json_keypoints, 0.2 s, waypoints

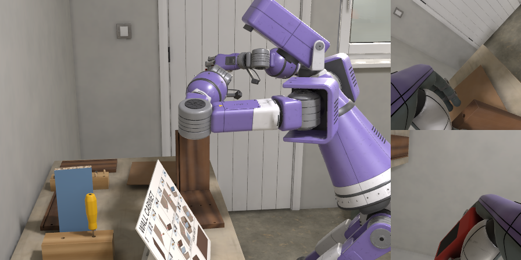R 540 -328 391, 65 -68 -34, 76 63 16, 36, tips 14 21 124, 18 70 125, 3 72 125, -14 64 121. L 466 22 255, 26 17 -95, -54 84 0, 38, tips 15 -21 124, 21 -73 125, 4 -73 125, -13 -74 121. Base. Camera -229 1669 791, 38 -88 -29, -92 -39 -1
{"right": {"points": [462.2, -245.7, 431.7, 518.7, -345.2, 386.1, 560.7, -309.9, 395.1], "thumb": [13.9, 20.8, 123.8], "index": [18.3, 70.4, 124.9], "middle": [3.4, 72.2, 125.2], "ring": [-13.7, 64.5, 121.5]}, "left": {"points": [434.4, 1.7, 369.5, 450.2, 46.0, 255.4, 481.1, -2.6, 255.3], "thumb": [15.4, -20.6, 124.5], "index": [20.5, -73.1, 125.2], "middle": [3.9, -73.4, 125.1], "ring": [-12.6, -74.3, 121.2]}, "base": [0.0, 0.0, 0.000]}

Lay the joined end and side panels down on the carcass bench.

{"right": {"points": [462.1, -245.2, 432.5, 524.4, -339.9, 388.2, 554.9, -314.3, 394.8], "thumb": [15.8, 69.8, 100.9], "index": [20.1, 37.8, 111.7], "middle": [4.1, 53.2, 117.7], "ring": [-11.7, 63.2, 121.3]}, "left": {"points": [434.4, 1.7, 342.5, 453.1, 41.4, 228.4, 478.3, 2.0, 228.3], "thumb": [15.4, -31.6, 122.5], "index": [20.5, -68.1, 124.2], "middle": [3.9, -71.4, 124.1], "ring": [-12.6, -71.4, 121.2]}, "base": [0.2, 0.2, 0.000]}
